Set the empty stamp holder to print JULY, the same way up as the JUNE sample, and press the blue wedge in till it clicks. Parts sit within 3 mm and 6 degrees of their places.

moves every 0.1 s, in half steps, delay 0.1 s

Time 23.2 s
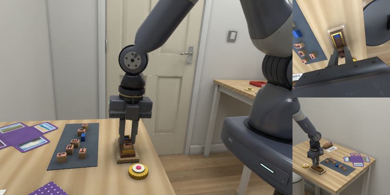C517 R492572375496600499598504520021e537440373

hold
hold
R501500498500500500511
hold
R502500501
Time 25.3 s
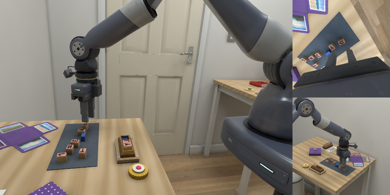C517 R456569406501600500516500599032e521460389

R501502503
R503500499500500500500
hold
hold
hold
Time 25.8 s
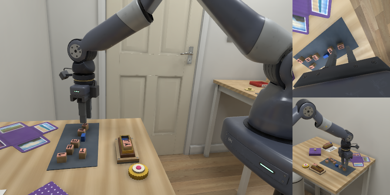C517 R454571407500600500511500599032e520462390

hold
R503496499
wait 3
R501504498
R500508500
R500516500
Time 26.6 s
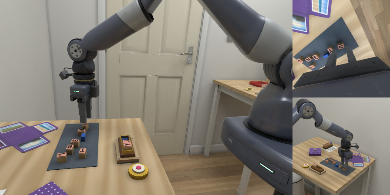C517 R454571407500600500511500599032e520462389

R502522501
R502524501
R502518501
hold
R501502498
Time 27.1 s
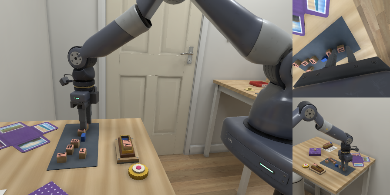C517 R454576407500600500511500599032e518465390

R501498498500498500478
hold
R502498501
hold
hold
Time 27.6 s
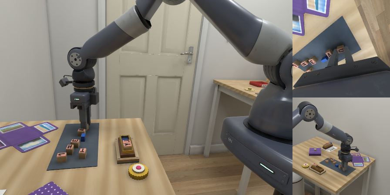C517 R454577407501600500510500599021e518465390

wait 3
R502492501
R503482499
R505462496500494500500
R513446491500484500500
R527446479499462502500
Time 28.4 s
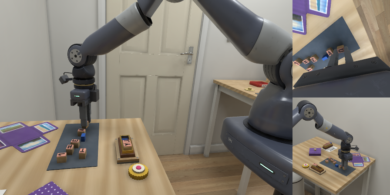C517 R454573407500600500508500600021e519463389

R545458467499436502500
R558476456498418499500
R564490451495408497500
R567498450493404496500
R567498450493404493500
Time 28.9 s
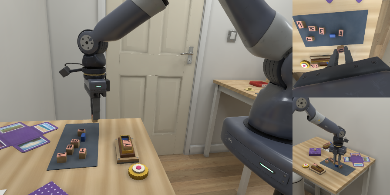C517 R466564397501600499450501586021e528450384

R570498449494402491500
R569498451494402491500
R568498453496406491500
R562500458497414489500
R545504469498434492500
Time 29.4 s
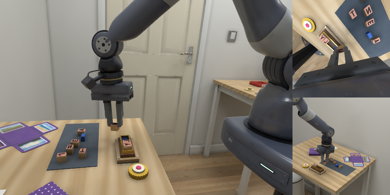C517 R484564384510600499402510515021e534443378

R528508482499460494500
R514506492499480497500
R506502499
R502500501
hold
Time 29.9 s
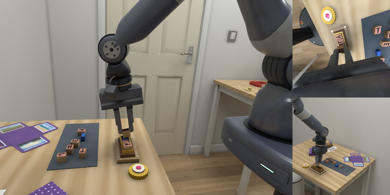C517 R491565379514599503403514480021e535441374

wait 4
R501500503
hold
hold
hold
R502508497
R502516497
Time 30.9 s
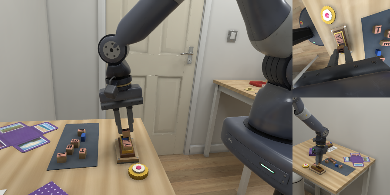C517 R491566380514599503403514480021e535441374

R502520497
R501518498
R498510499
R494504498
R497504498498500506500
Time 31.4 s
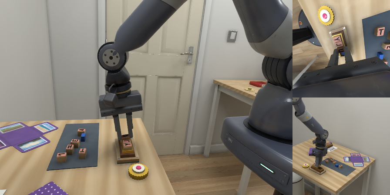C517 R490570379514599503403515480021e532444374

R501508498498500515500
R506508499496500521500
R506508499497500519500
R504504498497500512500
R503502499
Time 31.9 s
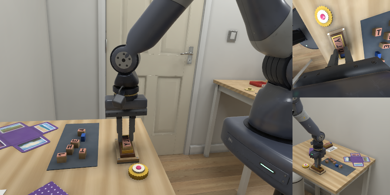C517 R491572378500600501402501480021e535442374

hold
hold
hold
R501500498501500498511
hold
R500500500500500500500
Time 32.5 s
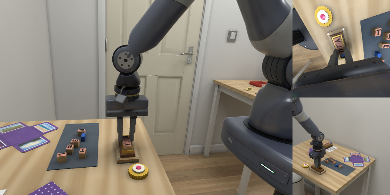C517 R491572378500600500402500480025e535441375

hold
R502496501
R502492501
R497484498
R487474494
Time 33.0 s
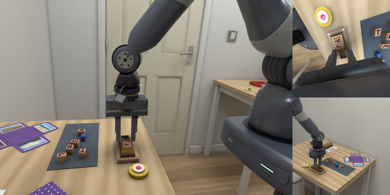C517 R491571378500600500402500480032e535441375

R465474485
R439484473500498500500
R416494464500496500500
R407498460500496500500
R401502459
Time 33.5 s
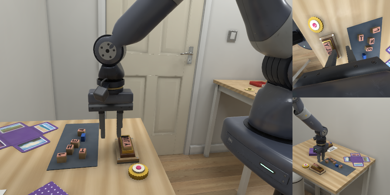C517 R478567373500600500402500478032e533443371

R401506459499498502500
R413510462499496502500
R431516471
R453516480
R479510492
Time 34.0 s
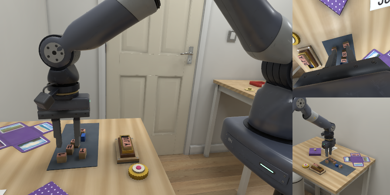C517 R454569362500600500403500476032e520458366

R497504498
hold
hold
hold
R502502501
R502508501500498500500
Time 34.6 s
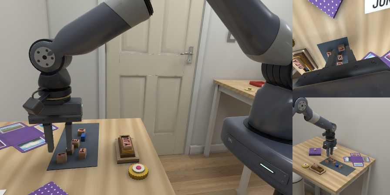C517 R451571361500600500403500476032e518460365

R502516501
R502522501
R503522499
R503518499
hold
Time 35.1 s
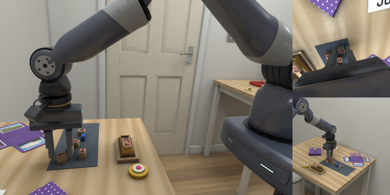C517 R451575361500600500403500475032e517463365

R503502502
R502498501500500500478
hold
hold
R502500501
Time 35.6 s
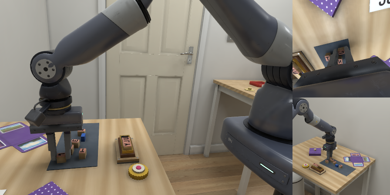C517 R451576361500600500403500475022e516464365

hold
hold
R502492501
R502482501500502500500
R503462502500506500500
R508446505500514500500
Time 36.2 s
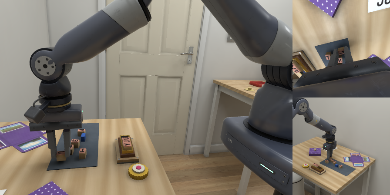C517 R451574361500600500403500476021e517463365

R518446509500538500500
R528456515500562500500
R537474521500580500500
R540490523501590498500
R543498522499592497500
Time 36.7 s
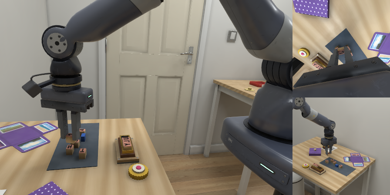C517 R458564365500600500404500527021e524453367

R541498521499592497500
R541498521499592497500
R541498521498592496500
R541498521495592497500
R541498521494594498500
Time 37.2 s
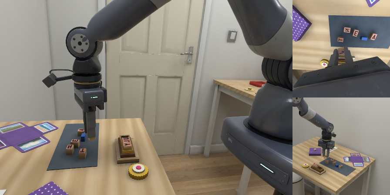C517 R469563370502600497458504590021e529447371

R541498521496594500500
R541498521496592500500
R539498520494592501500
R538498522493594503500
R538498522495592504500
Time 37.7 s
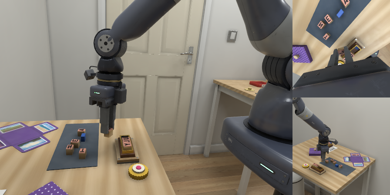C517 R479563376496600491542510590021e535441375

R539498525498592503500
R537500523498590503500
R534502521499584502500
R527504517499562502500
R517506511502538501500
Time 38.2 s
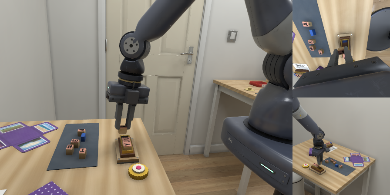C517 R489564382487599495594514532021e542436378

R508506505502518501500
R503504499500506500500
hold
hold
hold
R502508501
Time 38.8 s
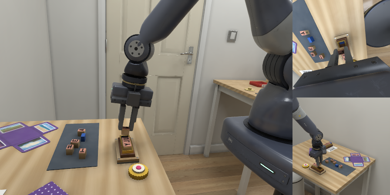C517 R490565383486599497597514520021e543436378

R502516501
R500520500
R502518501
R504512500
R506504502
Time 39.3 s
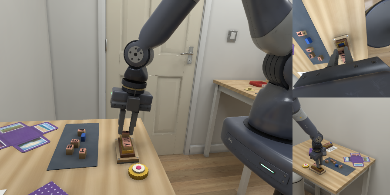C517 R490569383486599497597514520021e540438378

R506504499502500494500
R501508498502500485500
R498510496505500482500
R498508496505500482500
hold
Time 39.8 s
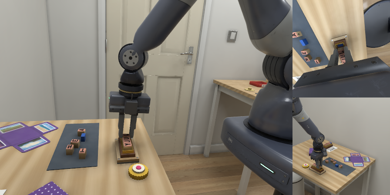C517 R490571383495600499598505520021e537440377

hold
R500500500500500500500
hold
hold
R501500498500500500511
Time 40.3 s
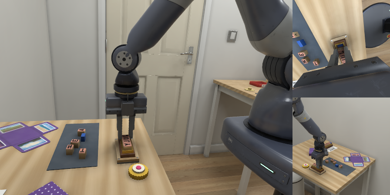C517 R490572382500600500598500521021e535442377

hold
hold
hold
R502498501
R502494501
R499488502
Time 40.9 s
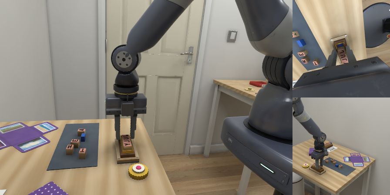C517 R490572382500600500598500521032e535442377

R487480506500502500500
R468474513500504500500
R436478526500508500500
R404490539500510500500
R386502546500512500500
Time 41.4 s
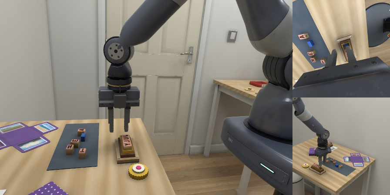C517 R483567385500600500598500517032e534442378

R383508547499514502500
R401512541499512502500
R426516531500508500500
R459514517502506501500
R484508507
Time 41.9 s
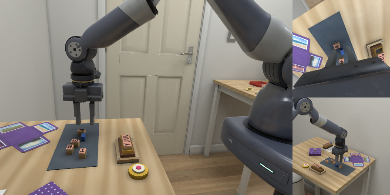C517 R455569396501600500600499507032e520459384

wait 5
R503498499
hold
R503498499
hold
hold
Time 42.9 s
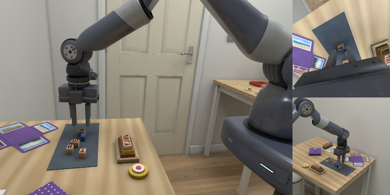C517 R453570397500600500600500506032e519461384

R503502499
R502508501
R500518500
R500524500
R503524499
R502518501
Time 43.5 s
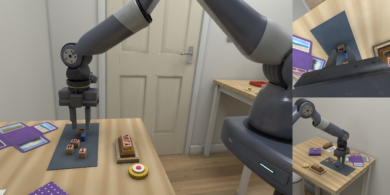C517 R453574397500600500600500506032e518463384

hold
hold
R503498499500500500483
hold
hold
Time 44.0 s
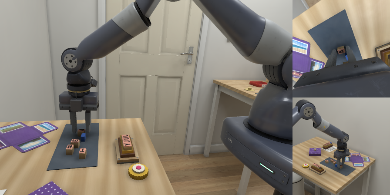C517 R453576397500600500600500506031e517464384

hold
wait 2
R502496501
R502494504
R504496509
R505498510
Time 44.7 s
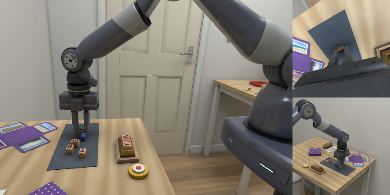C517 R453576397500600500600500506021e517464384

R505502508
R504502505
hold
hold
hold
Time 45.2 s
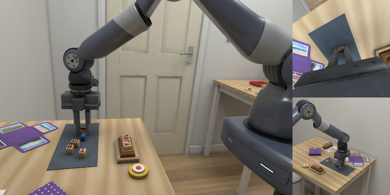C517 R454576399500600500600500506021e517464385

R502500501500500500510
R502500501499500502506
hold
hold
R501494498
R503490499
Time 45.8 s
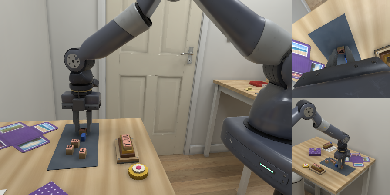C517 R454577399500600500600500506027e517464386

R503482499500498500500
R501472498500494500500
R500472496500480500500
R503482492500456500500
R503492488500434500503
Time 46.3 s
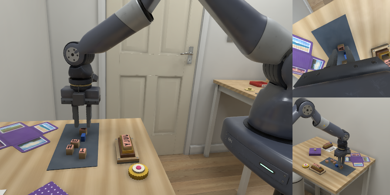C517 R454572398500600500599500513027e519461385

R503496483500418500500
R505498482500412500500
R505498482498410499500
R505498482498410499500
R505498482500410500500
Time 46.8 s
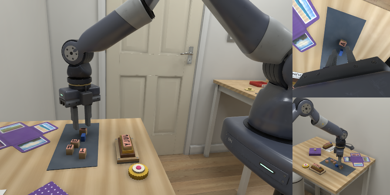C517 R455571394500600500565500576030e520460383

R505498484499412502500
R504500486498418499500
R503500488498438499500
R504498490500462500500
R502498497500482500500
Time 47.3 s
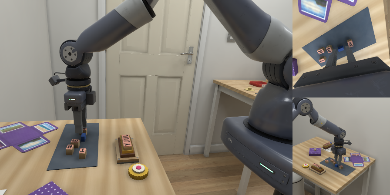C517 R455571390500600500496500600030e520459381

R503498499500494500500
hold
R502498501
hold
R502502501
R502506501500498500500
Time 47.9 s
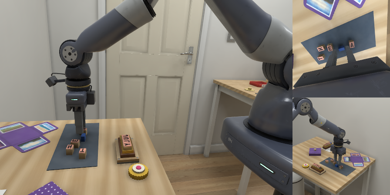C517 R455571389500600500488500599030e520459380

R500512500
R501520498
R501524498
R502520501
R502512501
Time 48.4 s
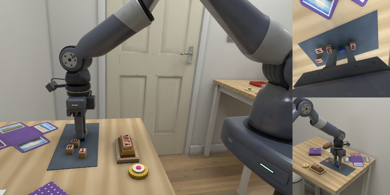C517 R455575389501600500487500599030e518461380

hold
hold
R500498500500500500480
hold
hold
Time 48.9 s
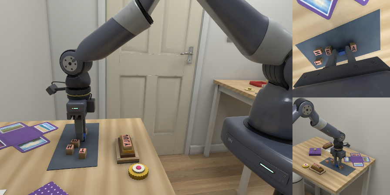C517 R455577389500600500487500599028e517463380

hold
hold
hold
R503492499
R504482500
R507462500499506502500
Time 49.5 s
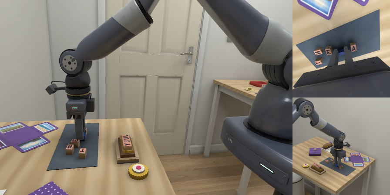C517 R455576389501600500487500599020e518462380

R514446500500516500500
R534444498500538500500
R553458495500562500500
R567474495497582501500
R574490495494592501500
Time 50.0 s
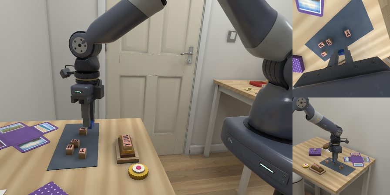C517 R463565389500600500522500598020e525452380

R577498494492594505500
R577498494493594507500
R576498496495594508500
R566500497495586508500
R549504498495564508500
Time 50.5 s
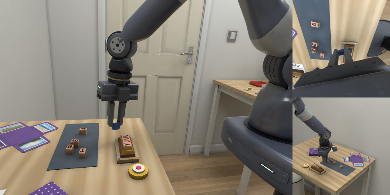C517 R483564387491600496589510545020e538440380

R532508499497542508500
R517506499500520504500
R507504500500506500500
hold
hold
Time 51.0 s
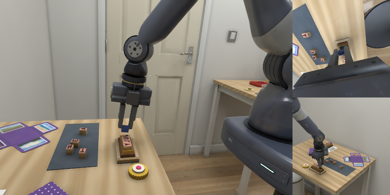C517 R489566387486599497597514520020e542437380

hold
R500508500
R500516500
R501520498
R502518497
